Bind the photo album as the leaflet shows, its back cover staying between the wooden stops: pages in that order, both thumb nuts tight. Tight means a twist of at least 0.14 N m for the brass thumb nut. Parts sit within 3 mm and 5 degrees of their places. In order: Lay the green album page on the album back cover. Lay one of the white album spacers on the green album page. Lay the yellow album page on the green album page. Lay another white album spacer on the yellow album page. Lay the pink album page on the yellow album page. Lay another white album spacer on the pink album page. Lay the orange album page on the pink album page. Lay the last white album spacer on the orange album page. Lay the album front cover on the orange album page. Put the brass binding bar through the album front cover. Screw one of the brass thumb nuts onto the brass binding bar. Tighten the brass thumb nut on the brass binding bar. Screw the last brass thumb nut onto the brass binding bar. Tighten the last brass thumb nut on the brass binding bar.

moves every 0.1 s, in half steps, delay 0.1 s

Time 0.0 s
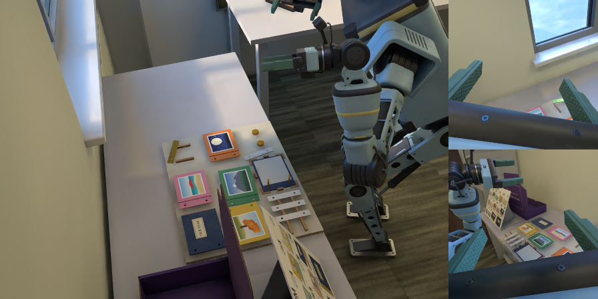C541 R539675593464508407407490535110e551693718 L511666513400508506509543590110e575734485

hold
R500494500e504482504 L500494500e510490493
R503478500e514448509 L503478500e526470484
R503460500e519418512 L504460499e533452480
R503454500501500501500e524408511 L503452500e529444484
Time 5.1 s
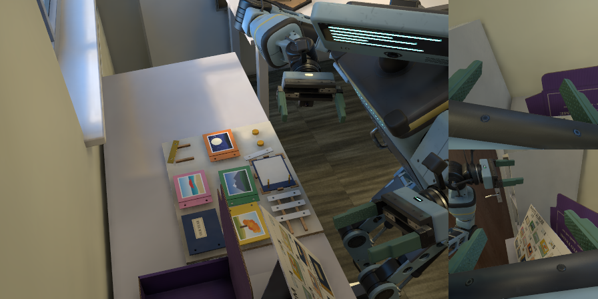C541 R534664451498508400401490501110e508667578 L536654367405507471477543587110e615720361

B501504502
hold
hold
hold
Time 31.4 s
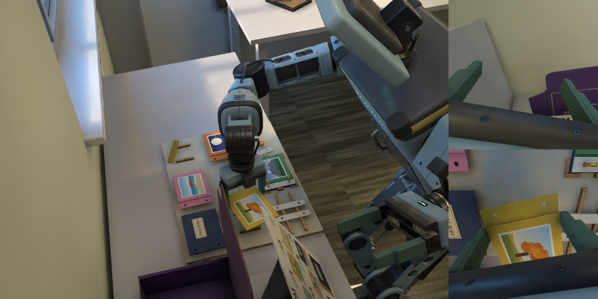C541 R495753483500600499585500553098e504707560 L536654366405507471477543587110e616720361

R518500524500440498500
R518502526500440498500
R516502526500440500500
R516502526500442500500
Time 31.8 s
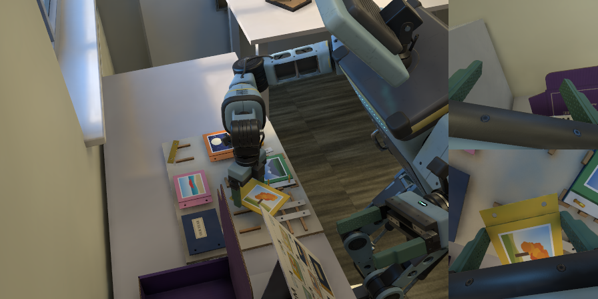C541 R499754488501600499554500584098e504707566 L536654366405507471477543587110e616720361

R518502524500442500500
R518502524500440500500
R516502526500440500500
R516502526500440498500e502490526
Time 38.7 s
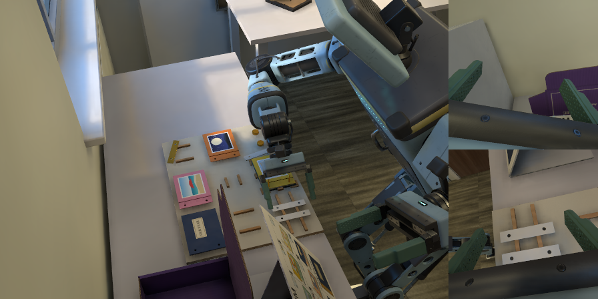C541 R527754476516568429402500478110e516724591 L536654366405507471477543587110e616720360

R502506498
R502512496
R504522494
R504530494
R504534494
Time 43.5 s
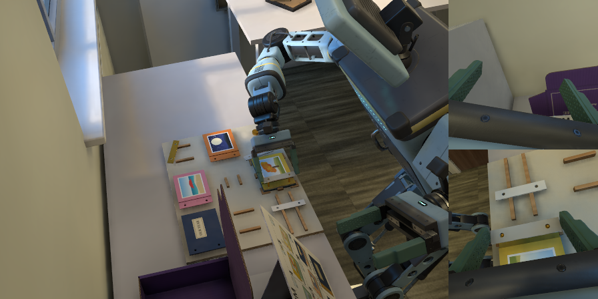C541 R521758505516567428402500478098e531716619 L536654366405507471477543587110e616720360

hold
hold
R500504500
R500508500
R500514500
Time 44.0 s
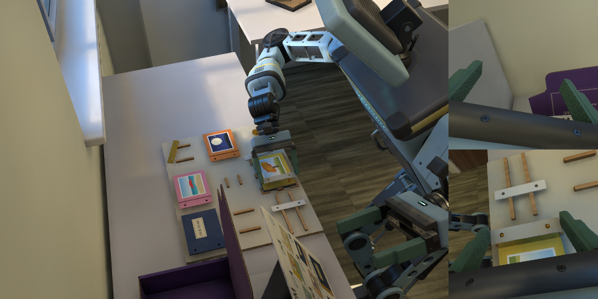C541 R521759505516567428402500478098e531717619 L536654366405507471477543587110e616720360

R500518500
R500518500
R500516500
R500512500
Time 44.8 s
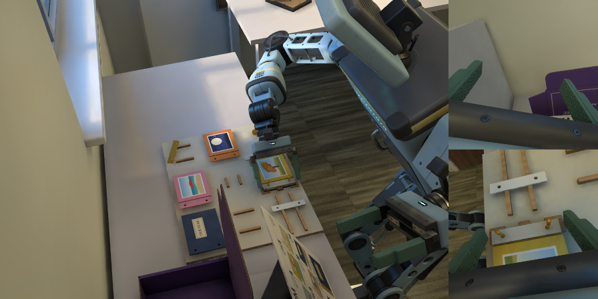C541 R521764505515567428402499478102e532719618 L536654366405507471477543587110e616720360

R498480500
R492462500
R484450500500500498507e488474500
R460454497
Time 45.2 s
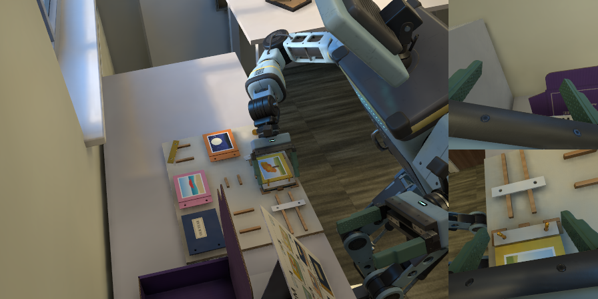C541 R520758505515567428402499478102e531716619 L536654366405507471477543587110e616720360

R434468497498500500507
R412484494
R398498496
R390502494498500498500
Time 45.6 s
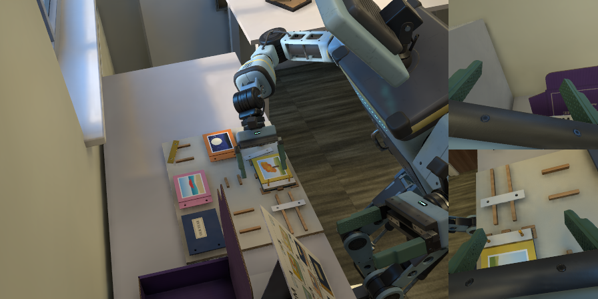C541 R505752504516567427402499478110e526715614 L536654366405507471477543587110e616720361

R390504494
R392504494
R392504494e463500443
R392504494498500500500e463498437
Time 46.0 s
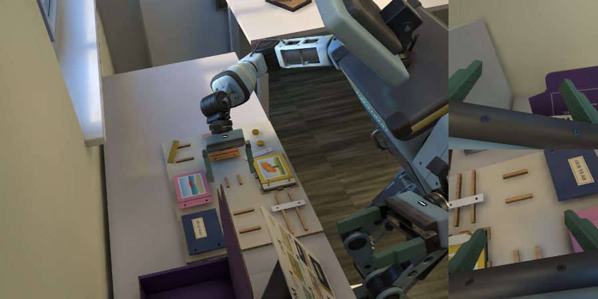C541 R481753503517566427402500478110e518717602 L536654366405507471477543587110e616720360

R398506496
R414504496
R436504497500502500500
R462502499
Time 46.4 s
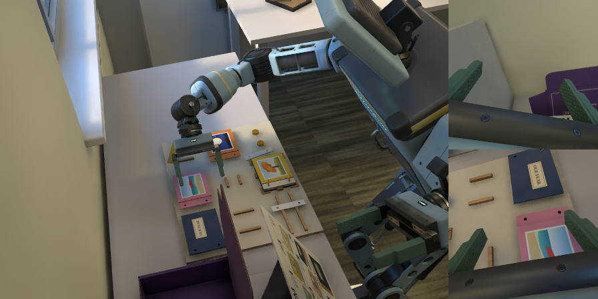C541 R461754502517565426403500478110e512716589 L536654366405507471477543587110e616720360

R482502500
hold
hold
hold
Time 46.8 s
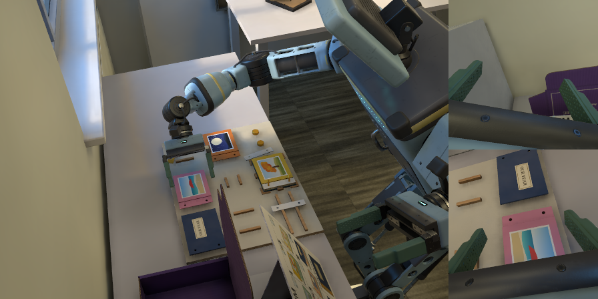C541 R457754502517565426402500478110e511716587 L536654366405507471477543587110e616720360

R500506498
R500512496
R500522492
R500530488
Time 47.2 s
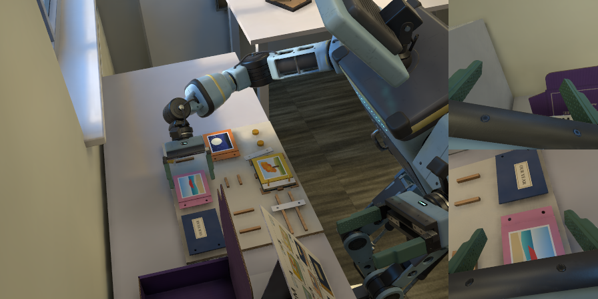C541 R457756501517565426402500478110e511717586 L536654366405507471477543587110e616720360

R500534488
R500534492
R500526494
R500520498
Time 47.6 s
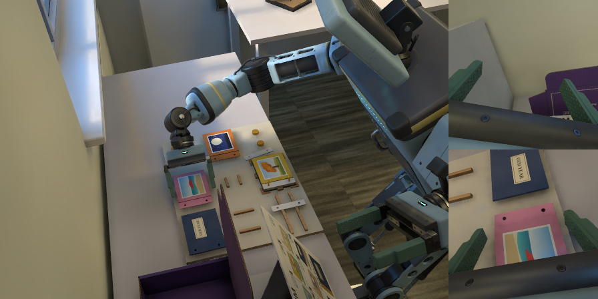C541 R457763499517565426402500478110e511720583 L536654366405507471477543587110e616720360

R500514500
R500508500500500500493
hold
hold
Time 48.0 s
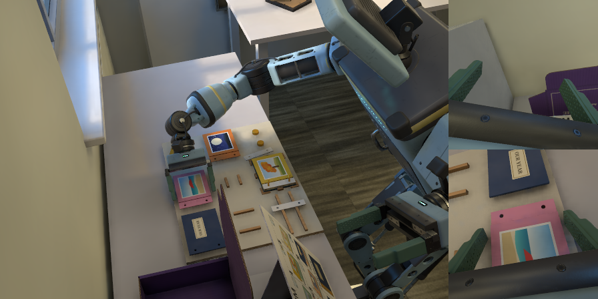C541 R457765499517565426402500478103e511721582 L536654366405507471477543587110e616720360

R500500500500500502493
hold
R500500502500500500493
hold
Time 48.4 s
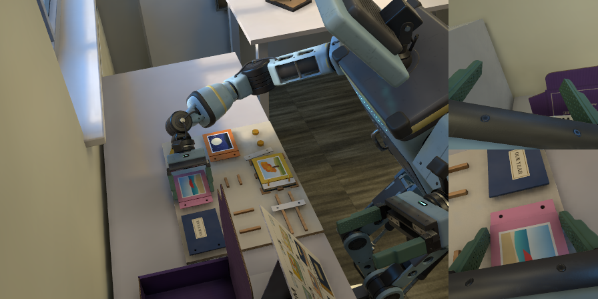C541 R457765499516565426402500478098e512721583 L536654366405507471477543587110e616720360

R498500500500500500493
hold
R500496500
R500488500
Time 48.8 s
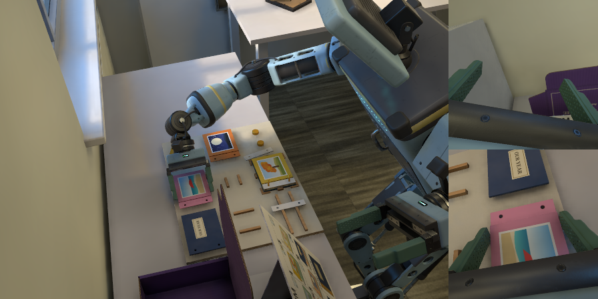C541 R457765499516565426402500478098e511721583 L536654366405507471477543587110e616720360

R500472500
R502456500
R512448504
R528448509
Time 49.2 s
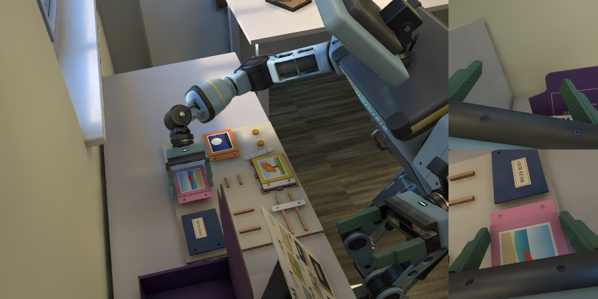C541 R458757499516565426402500478098e511718586 L536654366405507471477543587110e616720360

R554464519
R575484527
R589498532e538496583
R595502534
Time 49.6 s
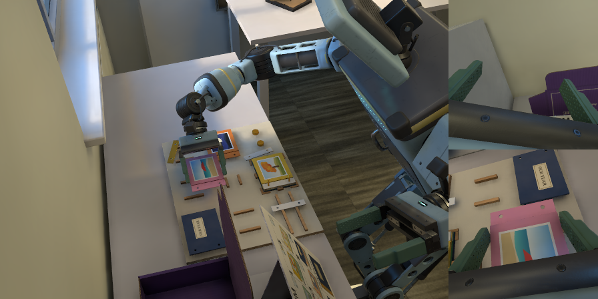C541 R473752504516565426402499479098e517716601 L536654366405507471477543587110e616720360

R599506534
R599506534
R601508534
R599508534
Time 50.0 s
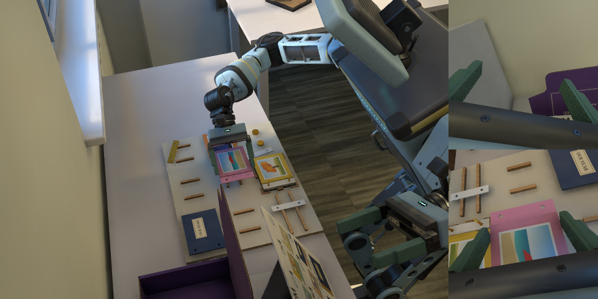C541 R495753511516565426402500479098e528715616 L536654366405507471477543587110e616720360

R595506534
R591504532
R576504525
R556504519
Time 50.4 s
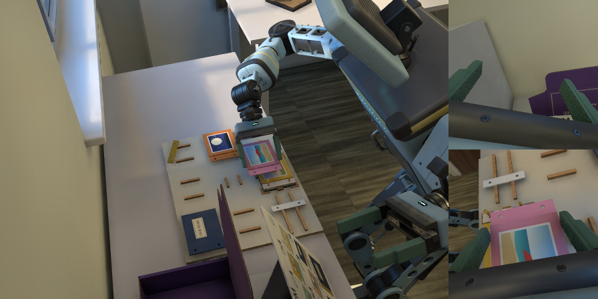C541 R514754518516565426402500479098e539711627 L536654366405507471477543587110e616720360

R532502511
R514502504
hold
hold
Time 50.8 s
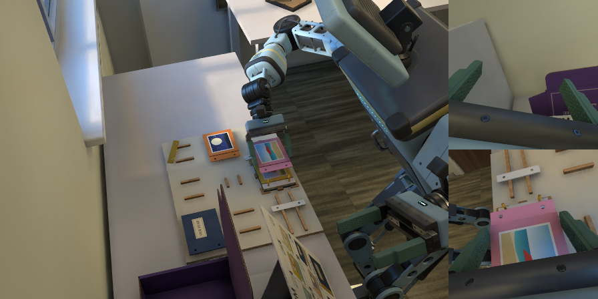C541 R518755519517565426402500478098e541710629 L536654366405507471477543587110e616720360

hold
R500500496502500500490e494494498
R502500490
R504502480
R505506472
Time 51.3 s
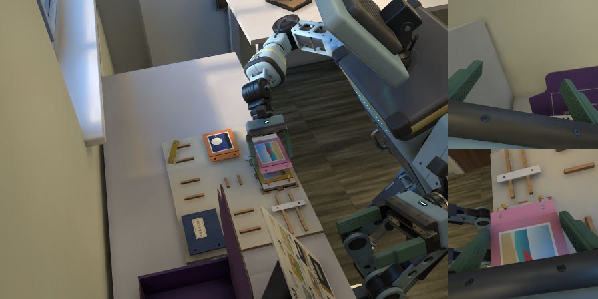C541 R518755518517565426402500478098e539711628 L536654366405507471477543587110e616720360

R505508472
R504508478
R502510486
R502510494
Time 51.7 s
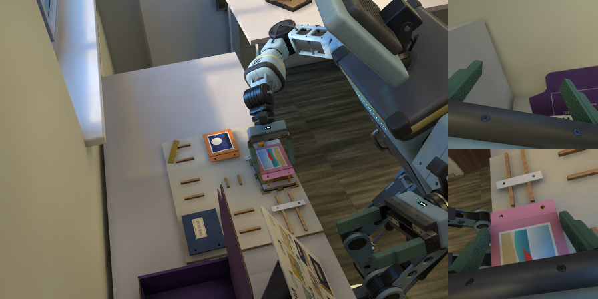C541 R519756512517565426402500478098e536713625 L536654366405507471477543587110e616720360

R500508498
R500504500
R500502500
hold
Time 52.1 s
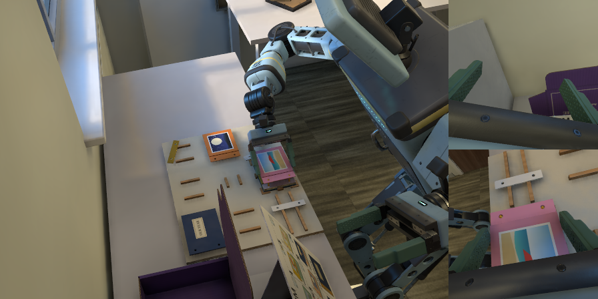C541 R519758512517565426402500478098e536714624 L536654366405507471477543587110e616720360

hold
R500506500
R500512500
R500518500
R500520500
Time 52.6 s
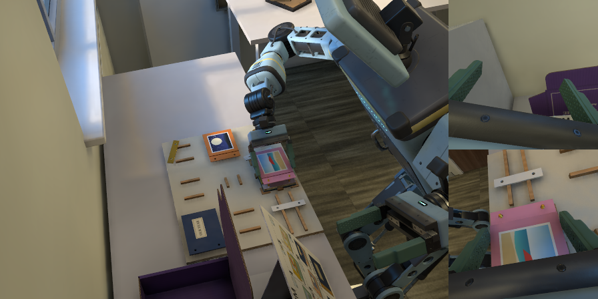C541 R519760512517565426402500478098e537715624 L536654366405507471477543587110e616720360

R500516500
R500510500500500500510
R500504502500500500504
R500502502
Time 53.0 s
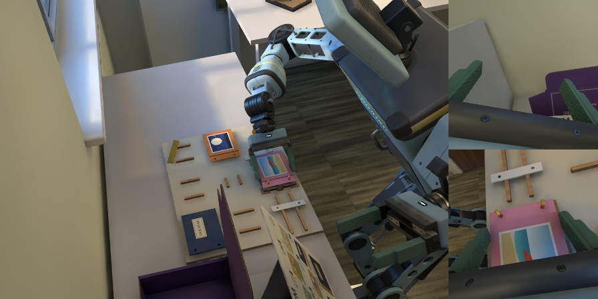C541 R519763512517565426402500478107e537716624 L536654366405507471477543587110e616720360

hold
R500498500
R500492500
R500482498500500500503
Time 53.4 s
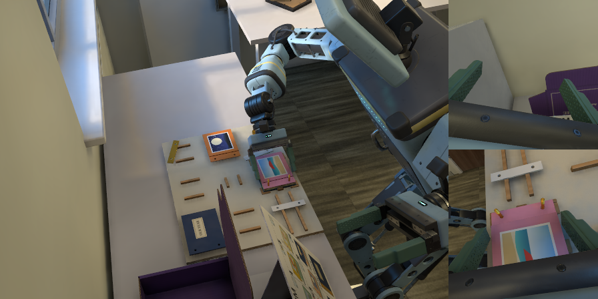C541 R519762512517565426402500478102e537716624 L536654366405507471477543587110e616720360

R502466492502502500500
R502454482504502500507
R507460458508500502500
R513474434514500504500e439506439
